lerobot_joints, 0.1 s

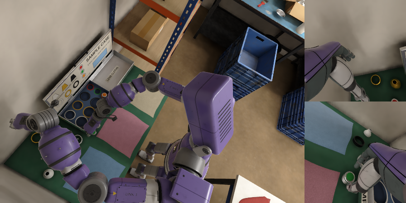R joints 85 11 -107 66 103 -32 -33, 483 86 46, 0 -1 -100, 22 98 -1, 28, tips 14 17 125, 15 77 126, 6 43 74, -10 40 66. L joints 97 30 -71 61 -128 76 -133, 670 229 313, 0 0 -100, -95 -30 0, 96, tips 15 12 123, 21 -106 124, 4 -106 125, -13 -107 122. Torso joints 521. Base. Camera 298 282 1175, -3 -45 -89, -87 -43 25
{"right_j1.pos": 84.7, "right_j2.pos": 11.3, "right_j3.pos": -106.6, "right_j4.pos": 66.0, "right_j5.pos": 102.5, "right_j6.pos": -31.8, "right_j7.pos": -32.9, "right_grip.pos": 29, "right_thumb_x.pos": 14.4, "right_thumb_y.pos": 17.4, "right_thumb_z.pos": 124.6, "right_index_x.pos": 15.0, "right_index_y.pos": 76.9, "right_index_z.pos": 126.0, "right_middle_x.pos": 6.3, "right_middle_y.pos": 43.2, "right_middle_z.pos": 74.0, "right_ring_x.pos": -9.9, "right_ring_y.pos": 40.1, "right_ring_z.pos": 65.9, "left_j1.pos": 97.2, "left_j2.pos": 29.9, "left_j3.pos": -71.2, "left_j4.pos": 60.8, "left_j5.pos": -128.2, "left_j6.pos": 76.3, "left_j7.pos": -133.4, "left_grip.pos": 100, "left_thumb_x.pos": 15.0, "left_thumb_y.pos": 12.0, "left_thumb_z.pos": 123.1, "left_index_x.pos": 21.1, "left_index_y.pos": -105.6, "left_index_z.pos": 124.2, "left_middle_x.pos": 4.0, "left_middle_y.pos": -106.2, "left_middle_z.pos": 125.3, "left_ring_x.pos": -12.6, "left_ring_y.pos": -106.9, "left_ring_z.pos": 121.5, "t1.pos": 521.3, "forward.pos": 0.0, "left.pos": 0.0, "turn_left.pos": 0.0}

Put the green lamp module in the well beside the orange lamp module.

{"right_j1.pos": 82.7, "right_j2.pos": 10.8, "right_j3.pos": -105.5, "right_j4.pos": 63.9, "right_j5.pos": 103.3, "right_j6.pos": -31.8, "right_j7.pos": -35.4, "right_grip.pos": 29, "right_thumb_x.pos": 14.6, "right_thumb_y.pos": 17.1, "right_thumb_z.pos": 124.6, "right_index_x.pos": 14.9, "right_index_y.pos": 76.9, "right_index_z.pos": 126.0, "right_middle_x.pos": 6.2, "right_middle_y.pos": 43.3, "right_middle_z.pos": 73.9, "right_ring_x.pos": -9.9, "right_ring_y.pos": 40.1, "right_ring_z.pos": 66.0, "left_j1.pos": 97.2, "left_j2.pos": 29.9, "left_j3.pos": -71.2, "left_j4.pos": 60.7, "left_j5.pos": -128.2, "left_j6.pos": 76.3, "left_j7.pos": -133.4, "left_grip.pos": 100, "left_thumb_x.pos": 15.0, "left_thumb_y.pos": 12.0, "left_thumb_z.pos": 123.1, "left_index_x.pos": 21.1, "left_index_y.pos": -105.6, "left_index_z.pos": 124.2, "left_middle_x.pos": 4.0, "left_middle_y.pos": -106.2, "left_middle_z.pos": 125.3, "left_ring_x.pos": -12.6, "left_ring_y.pos": -106.9, "left_ring_z.pos": 121.5, "t1.pos": 521.3, "forward.pos": 0.0, "left.pos": 0.0, "turn_left.pos": 0.0}
